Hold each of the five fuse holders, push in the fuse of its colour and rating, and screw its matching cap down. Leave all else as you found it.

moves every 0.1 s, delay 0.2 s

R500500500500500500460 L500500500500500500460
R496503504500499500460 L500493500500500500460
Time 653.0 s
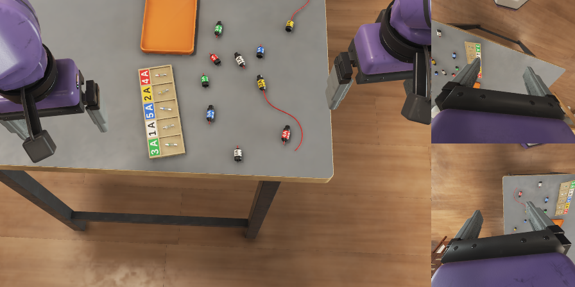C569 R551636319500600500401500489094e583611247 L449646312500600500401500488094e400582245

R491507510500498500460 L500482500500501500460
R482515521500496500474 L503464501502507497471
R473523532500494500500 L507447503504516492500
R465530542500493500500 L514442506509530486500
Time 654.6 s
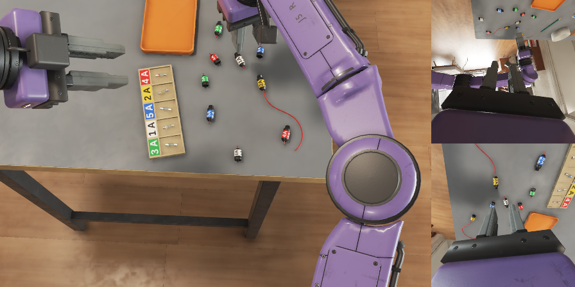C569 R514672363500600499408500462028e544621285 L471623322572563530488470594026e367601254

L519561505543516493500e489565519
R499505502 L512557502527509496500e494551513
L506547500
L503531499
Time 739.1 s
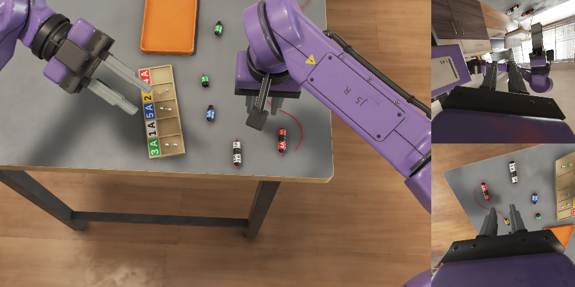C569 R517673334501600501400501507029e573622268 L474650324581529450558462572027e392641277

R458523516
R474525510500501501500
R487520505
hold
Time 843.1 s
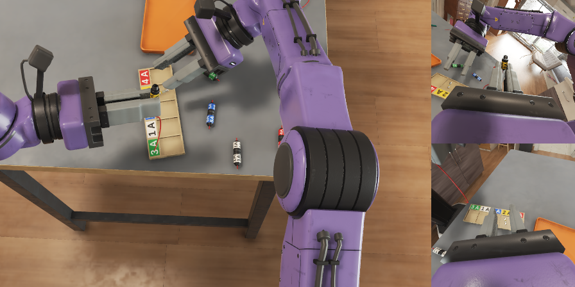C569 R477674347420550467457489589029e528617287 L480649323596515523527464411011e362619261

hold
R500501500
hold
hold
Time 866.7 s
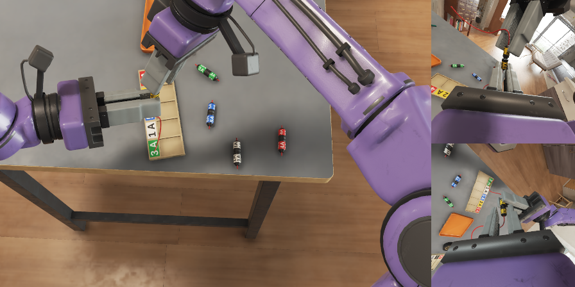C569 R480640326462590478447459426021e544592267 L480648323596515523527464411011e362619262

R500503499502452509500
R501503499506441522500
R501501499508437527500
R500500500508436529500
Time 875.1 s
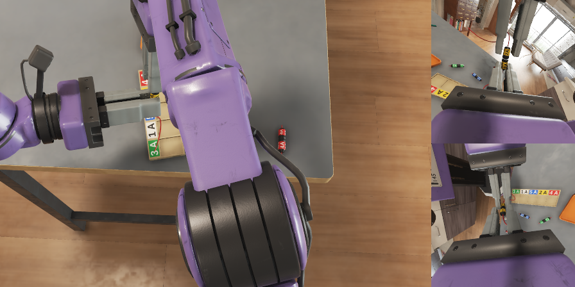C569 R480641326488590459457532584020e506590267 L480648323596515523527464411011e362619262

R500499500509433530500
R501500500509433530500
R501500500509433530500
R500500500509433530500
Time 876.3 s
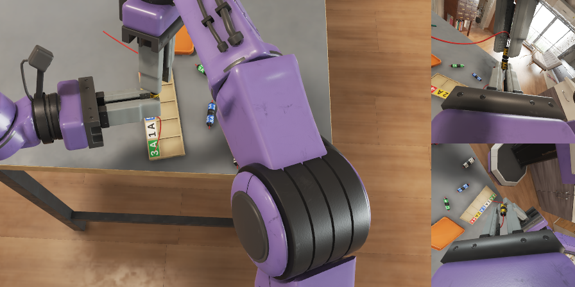C569 R480641326488590459474457414020e517592271 L480649323596515523527464411011e362619262

R500500500510433530500
R500500499510434530500
R500500499509433530500
R501500500509433530500
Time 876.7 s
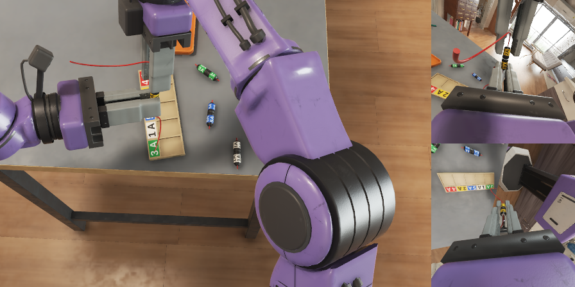C569 R480641326488591459551470419020e523594273 L480648323596515523527464411011e362619262

R500500500509433530500
R500500500509433530500
R500500500509434530500
R500499500509434530500
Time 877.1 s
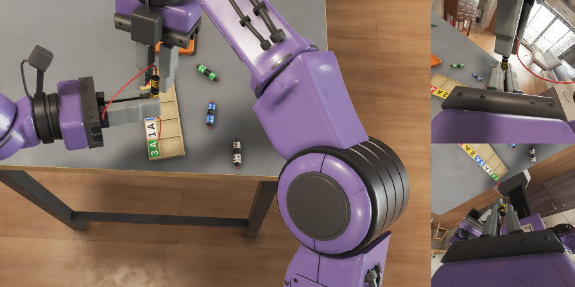C569 R480641326488591459594497467020e528597276 L480648323596515523527464411011e362619262

R500499500509434531500
R500500500509433531500
R500500500509433530500
R500500500509433530500
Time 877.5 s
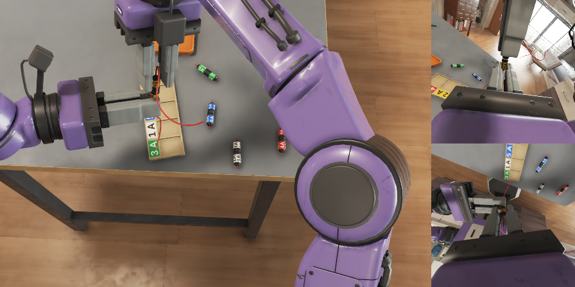C569 R480641326488591459583532546020e532603279 L480648323596515523527464411011e362619262

R500500500509433530500
R500500500507444525500
R501500500505464517500
hold
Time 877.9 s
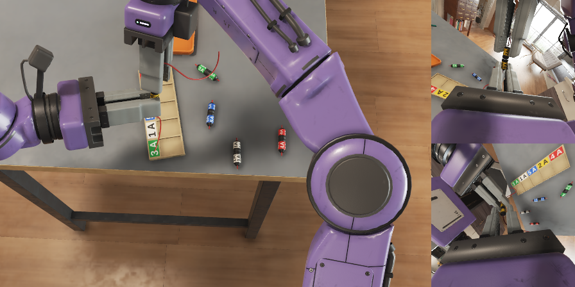C569 R480641326488591459517542589020e535609283 L480648323596515523527464411011e362619262

hold
hold
hold
R499500500500500500481
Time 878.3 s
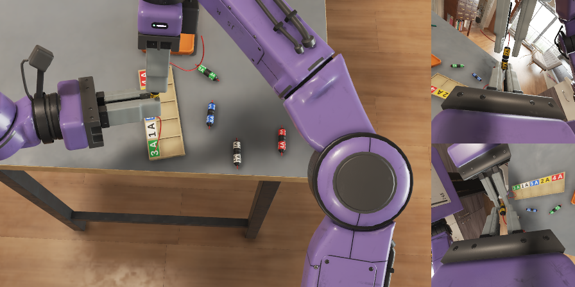C569 R480641326487591459492540591020e536612284 L480648323596515523527464411011e362619262

hold
hold
hold
hold
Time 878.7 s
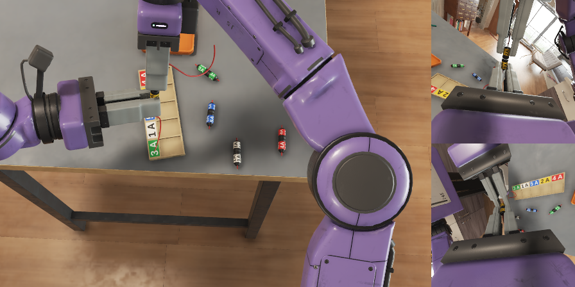C569 R480641326487591459492540591012e536612284 L480649323596515523527464411011e362619262

hold
hold
hold
hold
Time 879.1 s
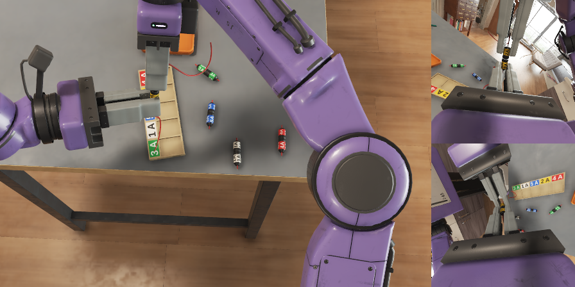C569 R480641326488590459492540591011e536612284 L480649323596515523527464411011e362619262

hold
hold
hold
hold
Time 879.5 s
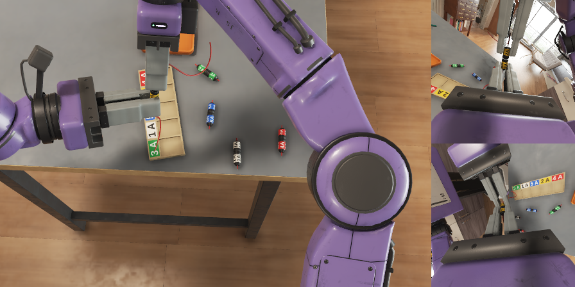C569 R480641326488591459492540591011e536612284 L480649323596515523527464411011e362619262

hold
R500500500497520491500
R500500500494541481500
R500500499492558474500e495481492
R500500499491564471500
R500500500491566470500
R500500500491567470500
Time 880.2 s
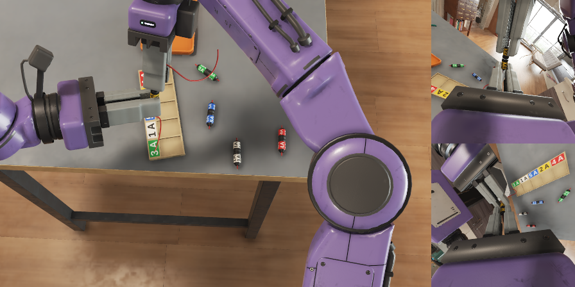C569 R480641326488590459528543586011e535609282 L480649323596515523527464411011e362619262

R500500500491567469500
R500500500491567469500
R500500500491566469500
R500500501491566469500
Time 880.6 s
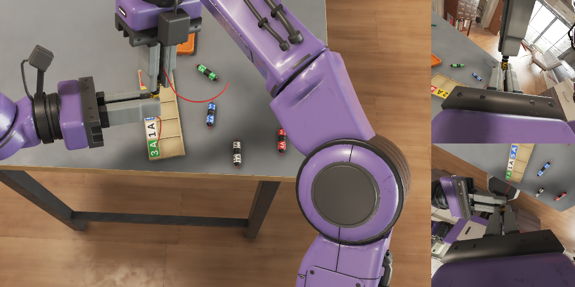C569 R480641326487590459588530538011e532602279 L480649323596515523527464411011e362619262

R500500501491566469500
R501500500491567469500
R501500500492567469500
R501500500492566469500
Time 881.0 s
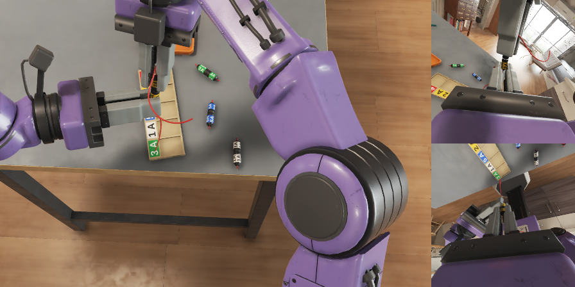C569 R480641326487590458594498466011e527597275 L480649323596515523527463411011e362619262

R501500500491566469500
R500500500491566469500
R500500500491566469500
R501500500491566469500
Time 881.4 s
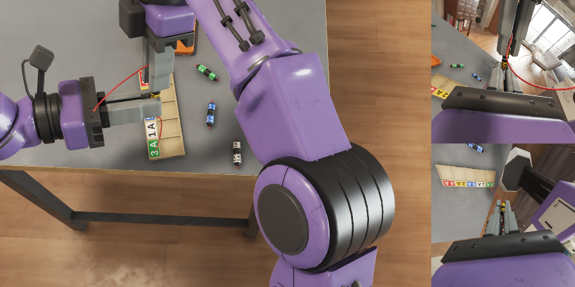C569 R480641326487590459551471419011e522593272 L480648323596515523527464411011e363619262

R501500500491567470500
R501500500491567470500
R501500500491567470500
R500500500490567469500
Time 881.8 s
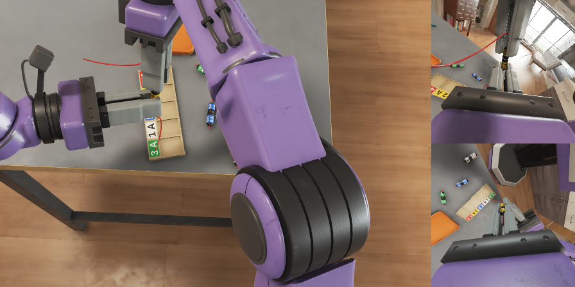C569 R480641326487590459465458417011e516591270 L480648323596515523527464411011e363619262

R500499500490567469500 L499500500
R500499500490566469500
R500499500491566470500
R500500499491566470500
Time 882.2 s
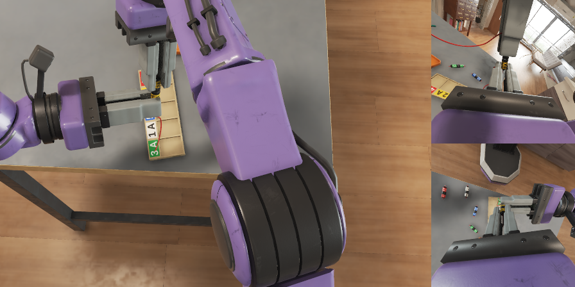C569 R480641326487590459408474470011e512591268 L480648323596515523527464411011e362619262

R501500499491567470500
R500500499491567470500
R500499500491567469500
R500499500490567469500
